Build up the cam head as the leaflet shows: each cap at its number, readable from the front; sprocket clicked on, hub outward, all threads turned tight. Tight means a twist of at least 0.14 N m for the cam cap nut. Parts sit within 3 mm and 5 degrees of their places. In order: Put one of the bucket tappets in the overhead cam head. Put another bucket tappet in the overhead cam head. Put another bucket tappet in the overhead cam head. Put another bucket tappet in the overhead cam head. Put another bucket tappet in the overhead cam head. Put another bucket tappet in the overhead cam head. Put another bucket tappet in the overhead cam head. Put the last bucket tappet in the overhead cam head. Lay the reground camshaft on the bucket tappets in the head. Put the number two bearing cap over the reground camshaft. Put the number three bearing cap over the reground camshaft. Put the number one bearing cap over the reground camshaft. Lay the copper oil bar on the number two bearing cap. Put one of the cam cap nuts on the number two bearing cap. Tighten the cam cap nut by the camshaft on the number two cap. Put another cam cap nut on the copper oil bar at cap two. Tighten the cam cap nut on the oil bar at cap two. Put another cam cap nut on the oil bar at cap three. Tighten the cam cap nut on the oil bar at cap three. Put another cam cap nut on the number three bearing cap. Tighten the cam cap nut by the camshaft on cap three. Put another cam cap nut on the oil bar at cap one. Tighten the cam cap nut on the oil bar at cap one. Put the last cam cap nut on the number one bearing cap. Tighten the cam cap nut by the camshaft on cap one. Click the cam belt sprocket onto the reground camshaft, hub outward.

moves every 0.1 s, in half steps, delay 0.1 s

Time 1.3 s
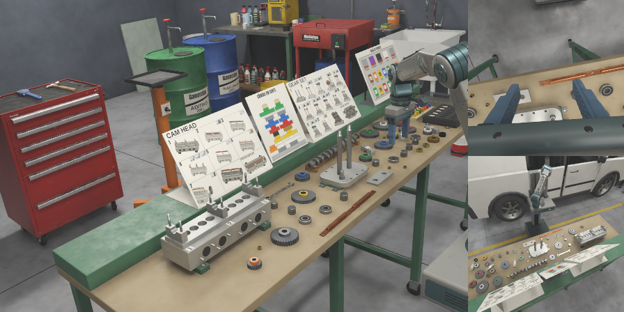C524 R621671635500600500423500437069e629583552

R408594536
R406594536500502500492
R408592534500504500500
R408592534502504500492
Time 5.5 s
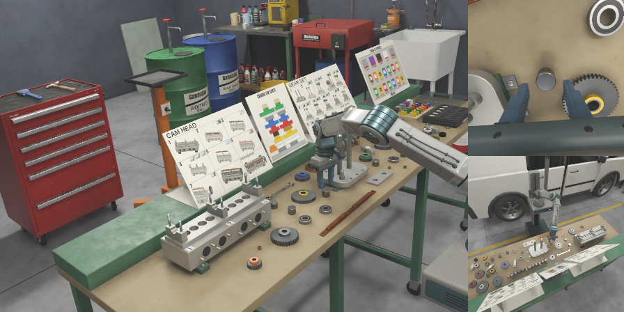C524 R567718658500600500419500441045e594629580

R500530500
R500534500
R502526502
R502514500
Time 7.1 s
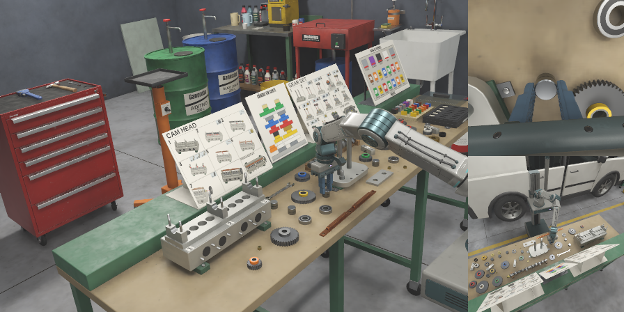C524 R567724658500600500419500441029e594632582

R500464500e496466498
R500450500e498452498
R502446500e502450498
R500448500e502452498
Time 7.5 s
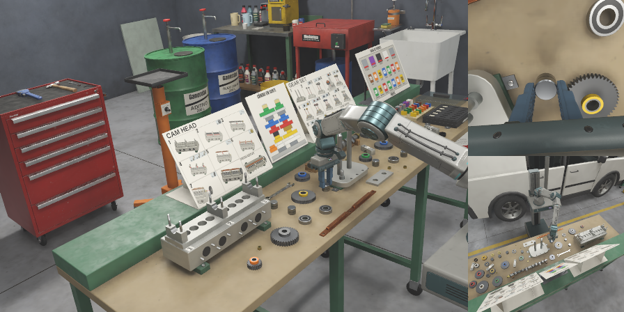C524 R567715659500600500419500441029e593623581

R500456500e500458500
R500472500e498468502
hold
hold
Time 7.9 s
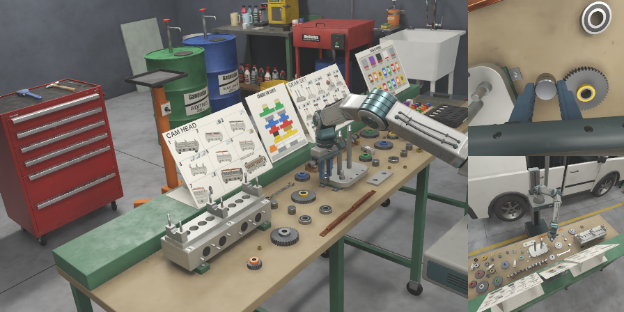C524 R567708658500600500419500441029e593617581

hold
hold
hold
R525484489500518500500
R555468474500536500500
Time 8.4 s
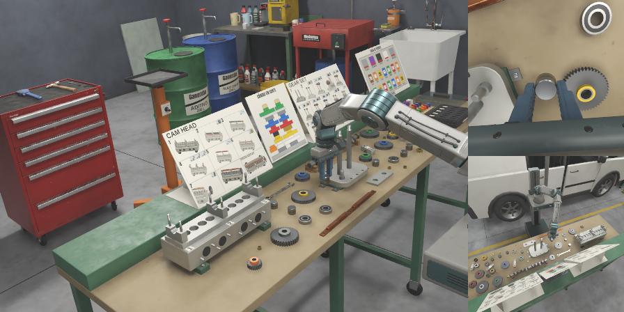C524 R568709658500600500419500441029e593615580

R585448459500556500500
R602440451500568500500
R610436449500574500500e520422442
R614436448500574500500e522432444
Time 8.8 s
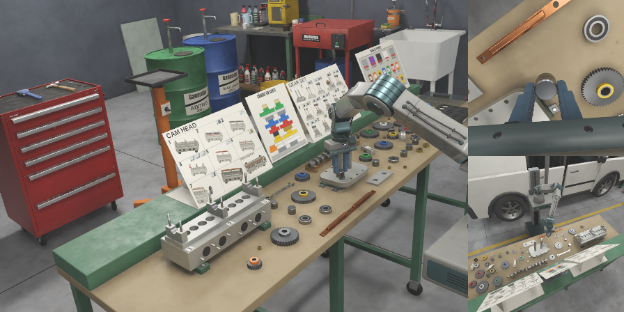C524 R586698650499600501402500480029e597599570

R612434448498576498500
R612434446498576498500
R612434448498576500500
R610438449498572500500e529454455
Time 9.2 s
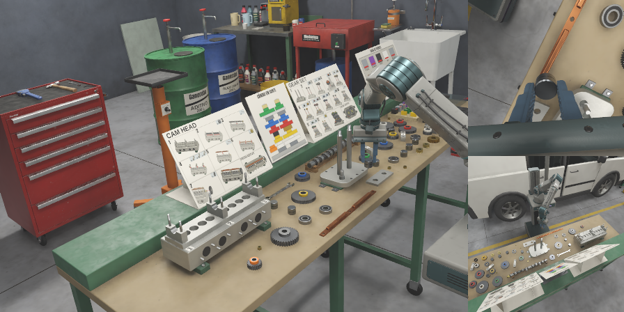C524 R609685639500600501406499533029e604586559

R591450459498558498500
R564464471498542498500
R532480485498522498500
R513492495500508500500
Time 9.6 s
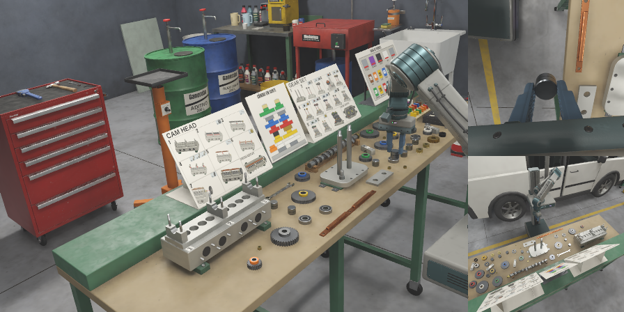C524 R626675631500600500425500566029e608580553

hold
hold
hold
B501500503
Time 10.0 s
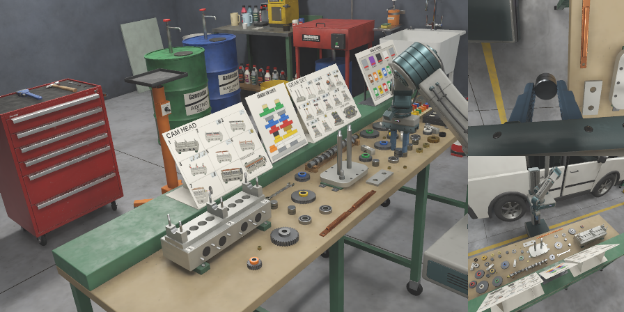C524 R627675631500600500426500567029e608580553

B504500509
B507500517
B509500525
R498500500 B512500531
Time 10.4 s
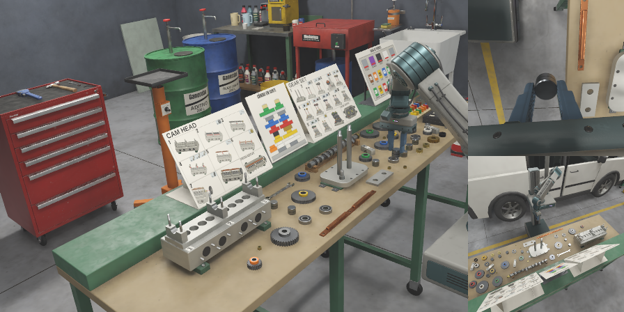C524 R622675631500600500423499564029e605580552

B514501537
B517501543
R498500500 B519501549
B522501554
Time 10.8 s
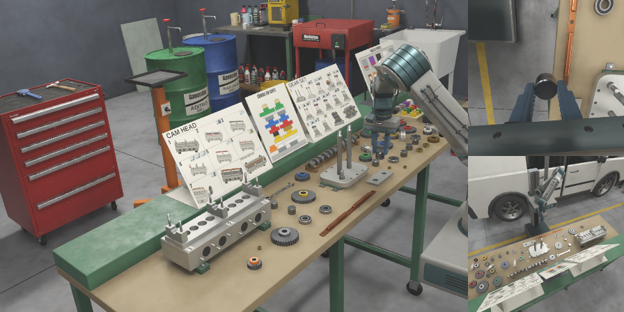C524 R605675629500600500417499555029e597580548

R498500500 B524501559
B526502564
B527502569
B529502573
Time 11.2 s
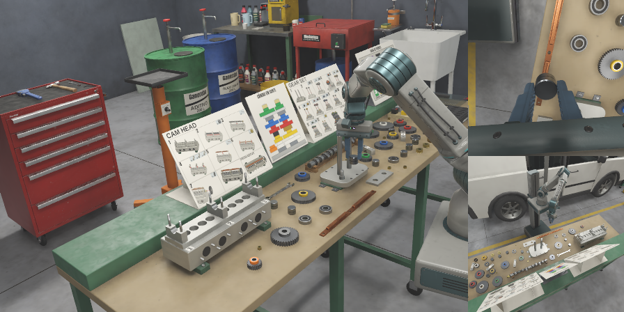C524 R578675622500600500408500540029e584580541

B530502576
B532503580
B533503583
B534503584
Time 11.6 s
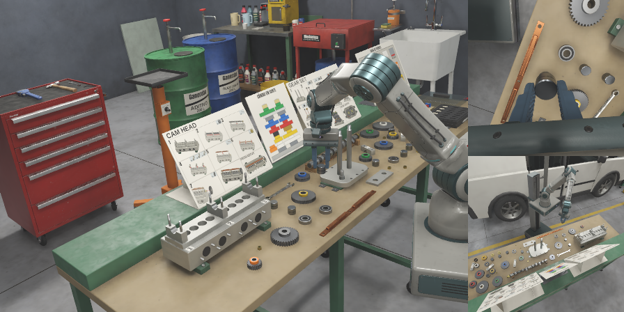C524 R548675606499600500402500518029e571580528

R500500498 B534503585
B535503587
B535503588
B535503588
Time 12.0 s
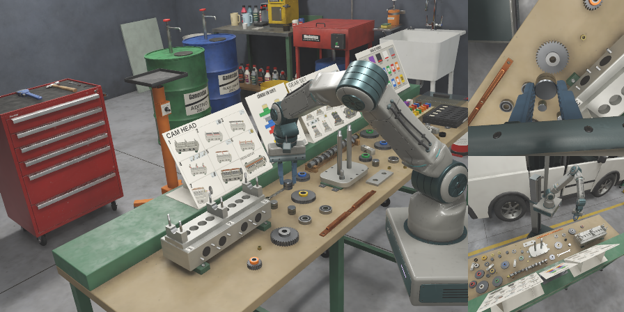C524 R519675581500600500400500493029e561580511

B535503588
R500498500 B535503587
B534503586
B533503583
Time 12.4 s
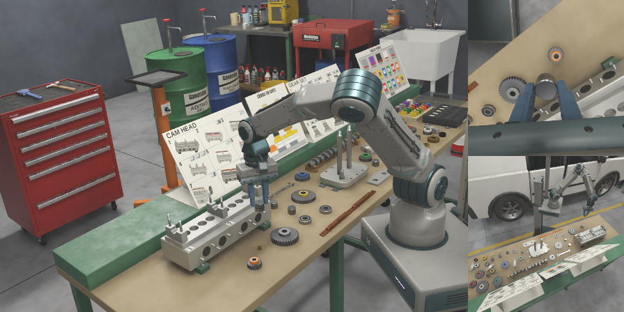C524 R496675549500600500405500468029e555580492

B532503580
B531503577
B529503574
B528503569
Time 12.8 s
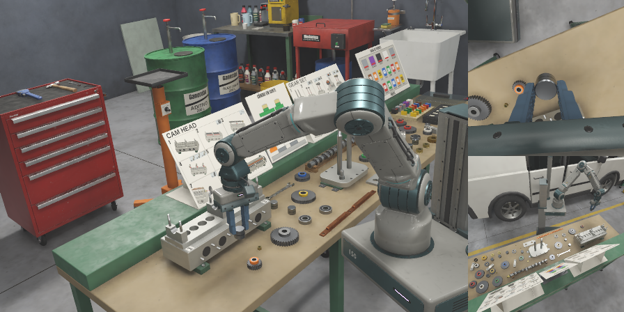C524 R484675515500600500416500446029e554580475

B526503564
B524502559
R500500502 B522502554
B520502549
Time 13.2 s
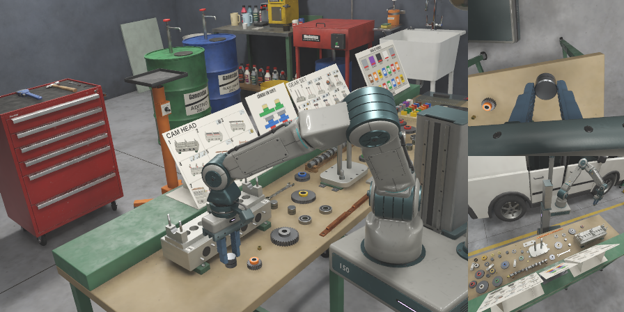C524 R480675487500600500427500432029e556580461

B518502545
B515502538
B512502532
B510501525
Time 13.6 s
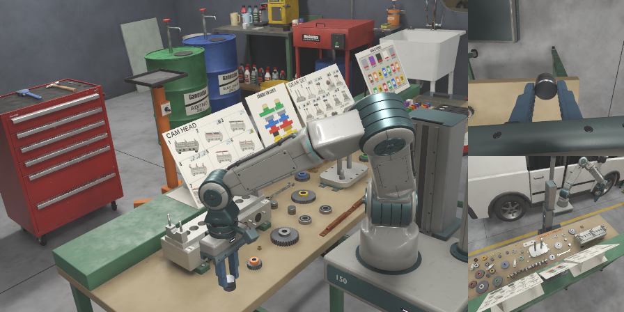C524 R480675468500600500436500423029e559580452

B507501519
R500500502 B505501513
hold
hold
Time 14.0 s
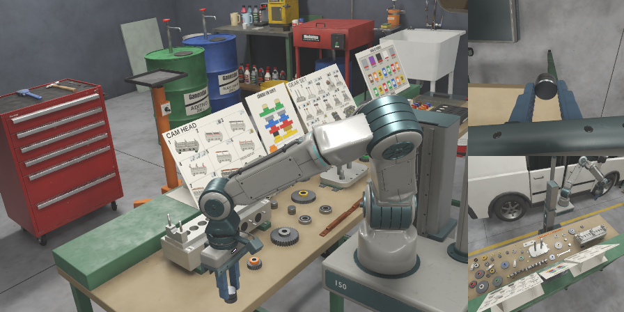C524 R480675461500600500440500420029e559580449

hold
hold
hold
R499500530500510500500 B500500500
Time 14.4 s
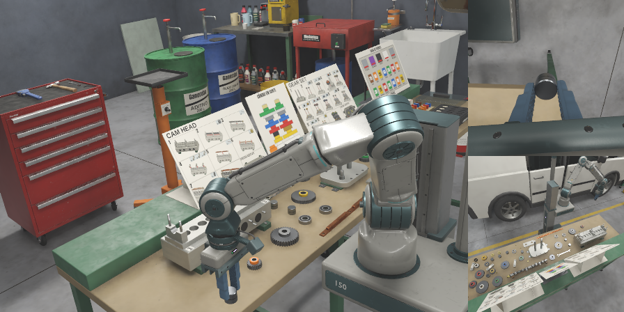C524 R480675461500600500440500420029e560580449

R497500562500522500500
R493500598500534500500
R491500620500540500500
R490500630500544500500e451502521
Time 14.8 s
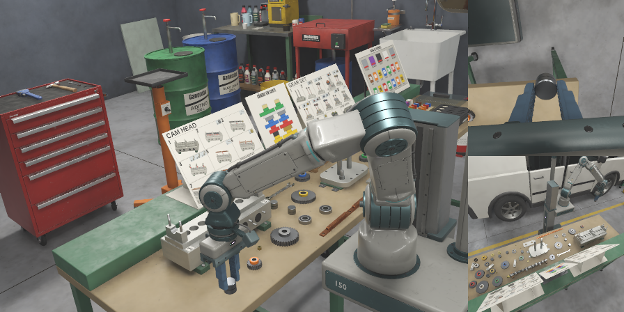C524 R479675476500600500427499432029e554579453

R492498632500546498500
R492498632502546498500
R492500632502546500500
R492500634502546500500
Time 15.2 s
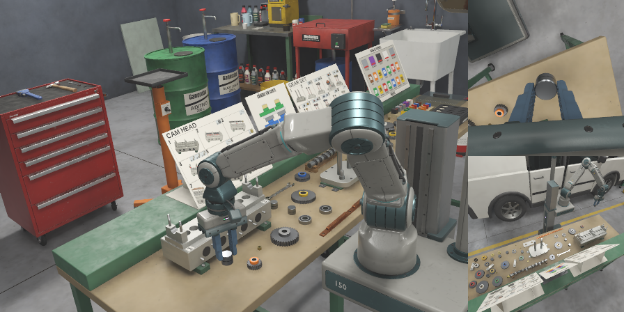C524 R477675503500600500409500459029e542580459

R492500632500546500500e425520542
R492500632500546500500e421524546
R492500632502546500500e422526556
R492498632502546500500e425526564
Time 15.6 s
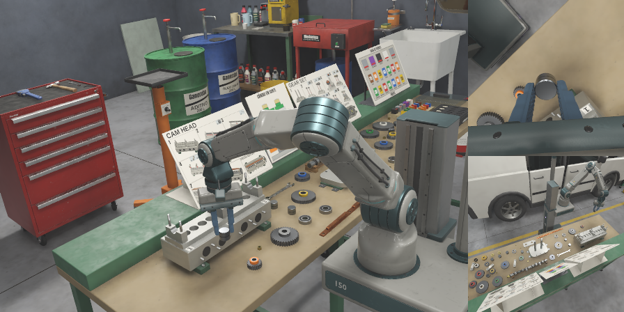C524 R476675531500600500400500492029e525585470

R492500632500546500500e426532572
R492500630500546500500e429534579
R492500632502546500500e432538585
R492498632502544500500e440540590
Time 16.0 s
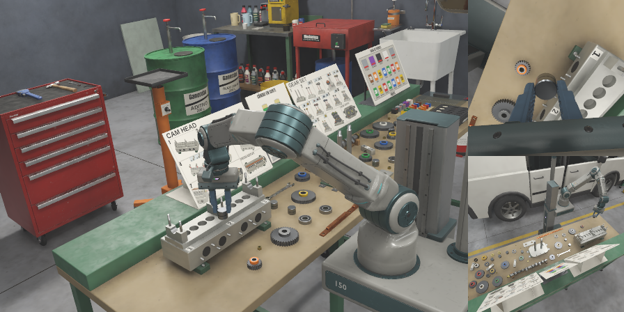C524 R474675558501600500403501526029e510592486

R492500630500544502500e445542597
R492500630500544502500
R493500624502544500500
R495500598502536500500
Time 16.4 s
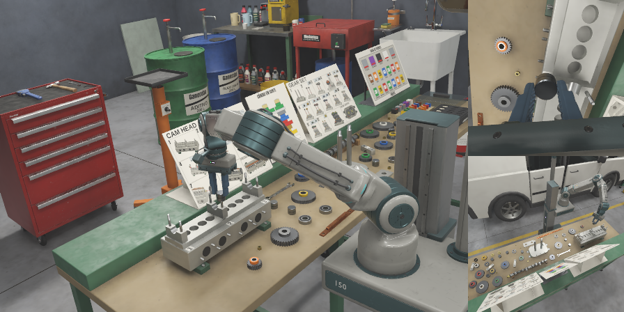C524 R472675585500600499416501555029e500601507

R497500568500524500500
R498498536500512502500
hold
R500498500502500500500
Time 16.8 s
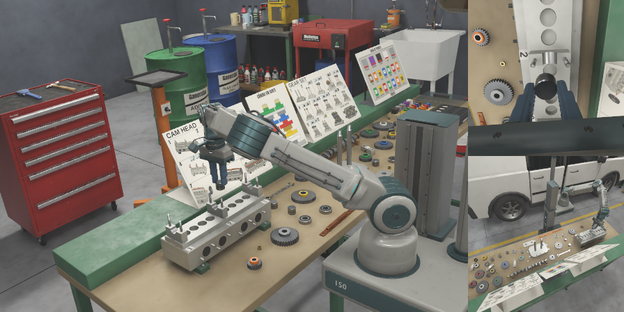C524 R471675598500600499426500567029e498604516

hold
R500504500
R503522508
R506544515e489524513
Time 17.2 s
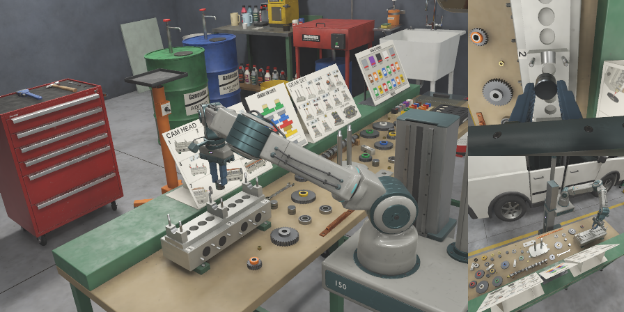C524 R471676598500600500426500567029e498605516

R506570517e482536516
R505584513e480540514
R503574506
R502554502
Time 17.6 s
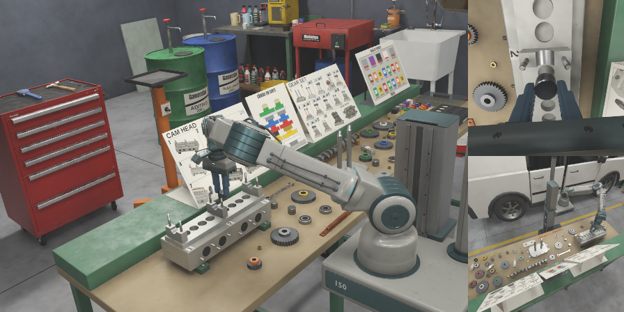C524 R472691601500600500426501567029e494612519

R500528500
hold
hold
hold
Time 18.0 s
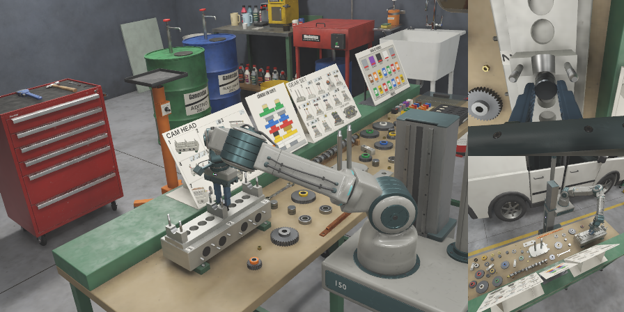C524 R472696601500600500426500567029e494614519

hold
R502500500
R502504498
R502508498
R500512498
R500508500
